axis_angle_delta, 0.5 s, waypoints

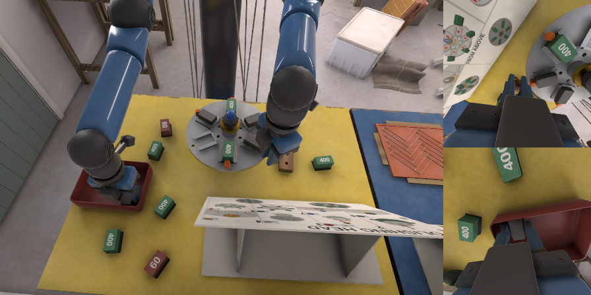R 569 -389 29, 0 0 -100, -29 -96 0, 36. L 583 -18 127, 0 0 -100, -97 -24 0, 14. Base. Camera 866 -205 645, -54 12 -84, 20 98 1

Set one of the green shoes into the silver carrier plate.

right position: 0.2 0.4 2.6; rotation: 0.01 0.04 -1.00 1.0
left position: 0.0 0.0 0.0; gripper: 0.0
base: 0.0 0.0 0.0
